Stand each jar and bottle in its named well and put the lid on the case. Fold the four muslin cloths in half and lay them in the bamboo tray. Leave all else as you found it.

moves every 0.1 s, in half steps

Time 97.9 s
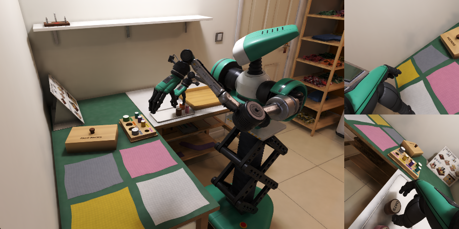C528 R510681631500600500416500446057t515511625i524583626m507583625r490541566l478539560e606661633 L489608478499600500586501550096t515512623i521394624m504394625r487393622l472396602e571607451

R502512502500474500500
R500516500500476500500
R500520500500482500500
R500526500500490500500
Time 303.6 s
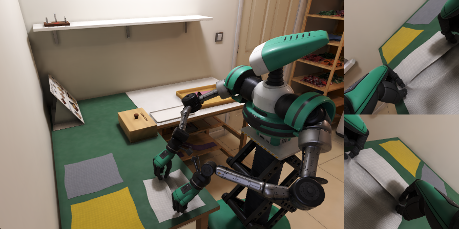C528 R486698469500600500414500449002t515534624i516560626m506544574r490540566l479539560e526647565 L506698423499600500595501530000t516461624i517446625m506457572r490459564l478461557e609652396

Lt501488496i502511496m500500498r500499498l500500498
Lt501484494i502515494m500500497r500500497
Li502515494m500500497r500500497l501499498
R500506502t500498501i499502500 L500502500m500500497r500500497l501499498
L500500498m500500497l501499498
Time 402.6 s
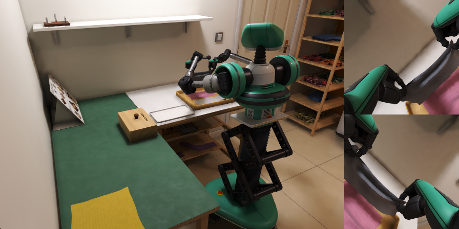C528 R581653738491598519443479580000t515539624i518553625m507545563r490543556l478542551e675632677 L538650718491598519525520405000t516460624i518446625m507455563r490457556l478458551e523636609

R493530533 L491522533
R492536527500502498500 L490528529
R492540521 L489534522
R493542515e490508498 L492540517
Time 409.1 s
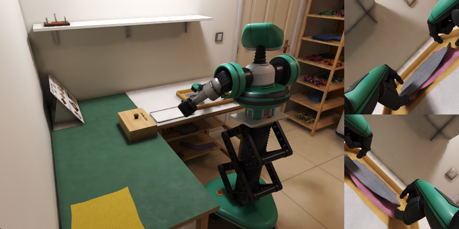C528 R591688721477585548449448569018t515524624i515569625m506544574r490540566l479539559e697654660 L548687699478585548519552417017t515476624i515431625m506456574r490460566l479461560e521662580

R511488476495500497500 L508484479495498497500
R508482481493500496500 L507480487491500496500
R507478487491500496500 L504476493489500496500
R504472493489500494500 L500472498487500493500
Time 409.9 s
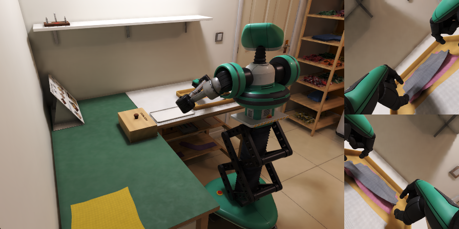C528 R593678716484592535446462575017t515524624i515569625m506544574r490540566l479539559e698648664 L550678695484593534523537410017t515476624i515431625m506456574r490460566l479461560e518656584

R500466500487500493500 L500468502489500496500
R500472498487500495500 L500472502487500493500
R502472498489500496500 L500472502489500494500
R500476500491500496500 L500476500491500496500
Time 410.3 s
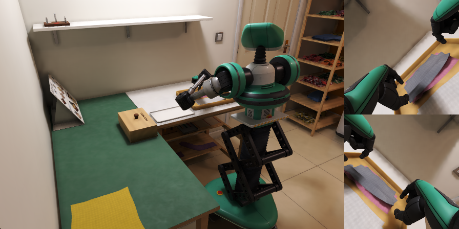C528 R593672715487596526445471578017t515524624i515569625m506544574r490540566l479539559e697645667 L550672695488596526524529407017t515476624i515431625m506456574r490460566l479461560e518653588

R500482500495500497500 L500484500495500497500
L500492500
L500496500498500500500
hold
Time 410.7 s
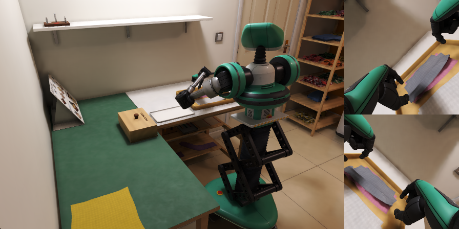C528 R593670715488596524445474579017t515524624i515569625m506544574r490540566l479539559e696644668 L550670695489597524524526406017t515476624i515431625m506456574r490460566l479461560e518652589

hold
R501504506496498497500t500496500i500504500
R500510512493498496500t500491500i500509500
R500516520491498494500t500486500i500514500
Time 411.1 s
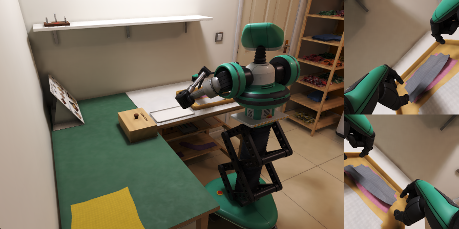C528 R594671716490597521444477579023t515520624i515574625m506544574r490540566l479539559e695643668 L550670695489597523524525406017t515476624i515431625m506456574r490460566l479461560e518652590

R499522524489496494500t500484500i500516500
R500526529487496493500e485490511
R502526531485496493500
R501526533486496491500
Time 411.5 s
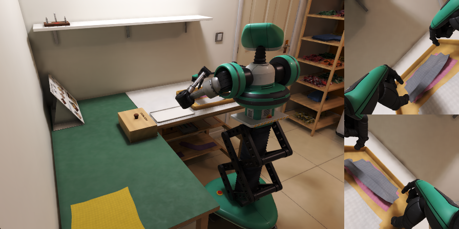C528 R594677722494599511441487579046t515505624i515589625m506544574r490540566l479539559e692642670 L550670695489597523524525406017t515476624i515431625m506456574r490460566l479461560e518652590

R500526531487496491500
R500528531487496493500
R500528529487496493500
R501532527489498494500
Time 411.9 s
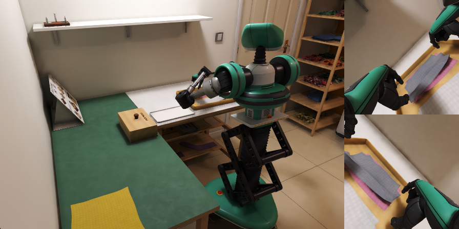C528 R594683728500600501438499578047t515504624i515589625m506544574r490540566l479539559e686642672 L550670695489597523524525406017t515476624i515431625m506456574r490460566l479461560e518652590

R500536522491498494500
R501538516
R500534510
R499526504
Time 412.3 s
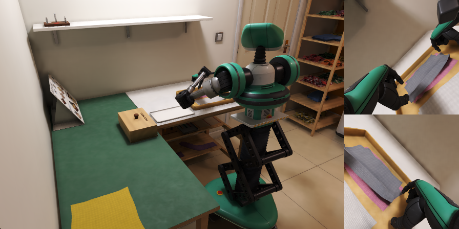C528 R594690732503600496437504577047t515504624i515589625m506544574r490540566l479539559e682643672 L550670695489597523524525406017t515476624i515431625m506456574r490460566l479461560e518652590

R500516502
R500508502
hold
hold
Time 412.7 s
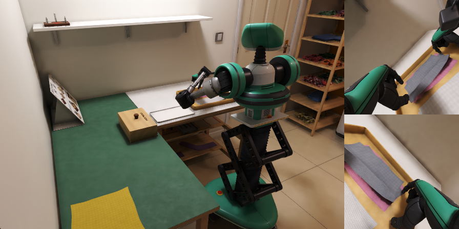C528 R594693732502600497437504577047t515504624i515589625m506544574r490540566l479539559e681644671 L550670695489597523524525406017t515476624i515431625m506456574r490460566l479461560e518652590

hold
R502504500
R500508498
R498510498
R498508498
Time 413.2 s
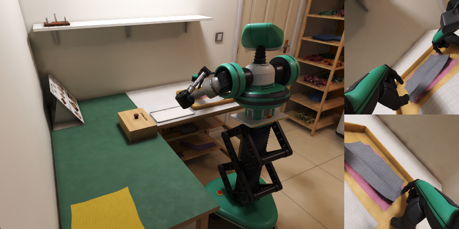C528 R594694732502600497437504578047t515504624i515589625m506544574r490540566l479539559e681645671 L550670695489597523524525406017t515476624i515431625m506456574r490460566l479461560e518652590

R500506500
R500504500
hold
hold
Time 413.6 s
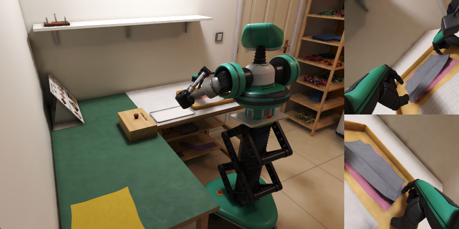C528 R594695732503600497437504578047t515504624i515589625m506544574r490540566l479539559e681645671 L550670695489597523524525406017t515476624i515431625m506456574r490460566l479461560e518652590

hold
R498500500
R498502500
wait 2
R502500498
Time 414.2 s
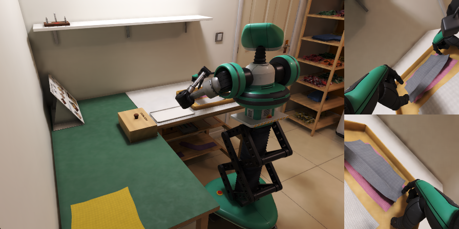C528 R594696732502600497437504578047t515504624i515589625m506544574r490540566l479539559e681645671 L550670695489597523524525406017t515476624i515431625m506456574r490460566l479461560e518652590

hold
R500500500
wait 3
R500500500
R500502500
hold
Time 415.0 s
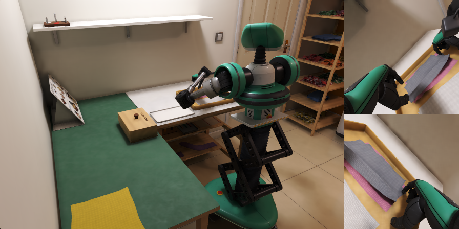C528 R594696732502600497437504578047t515504624i515589625m506544574r490540566l479539559e681645671 L550670695489597523524525406017t515476624i515431625m506456574r490460566l479461560e518652590

hold
R500502498
hold
R500502502
R497502505
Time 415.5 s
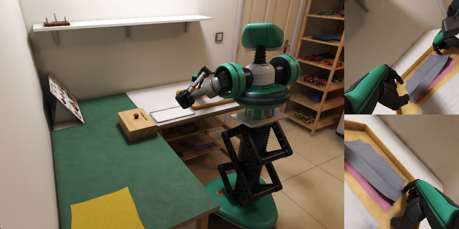C528 R594696732502600497437504578047t515504624i515589625m506544574r490540566l479539559e681645671 L550670695489597523524525406017t515476624i515431625m506456574r490460566l479461560e518652590

R494502509
R492502509i499500500
R494502507
R494502507
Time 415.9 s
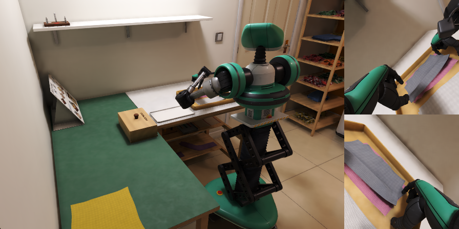C528 R592696734502600497437504577047t515504624i514588625m506544574r490540566l479539559e679645671 L550670695489597523524525406017t515476624i515431625m506456574r490460566l479461560e518652590

R494502509
R494502509i500502501
R494502507i501502501
R494504507
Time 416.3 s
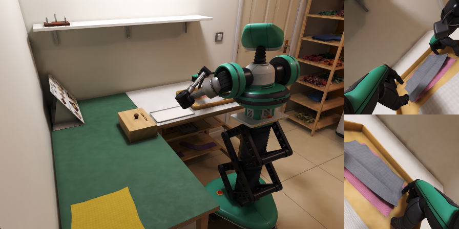C528 R591696735502600497437504578047t515504624i514589626m506544574r490540566l479539559e677645671 L550670695489597523524525406017t515476624i515431625m506456574r490460566l479461560e518652590

R497504505
hold
Ri501502499
hold
hold
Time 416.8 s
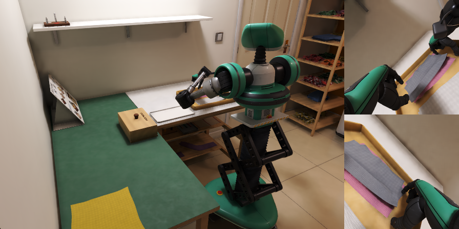C528 R591696736502600497437503578047t515504624i515589625m506544574r490540566l479539559e676645672 L550670695489597523524525406017t515476624i515431625m506456574r490460566l479461560e518652590

R500498498502500500500
R500490498504502503500
R503480496505502505500i500501500
R503472495507502506500t500503500i499496500
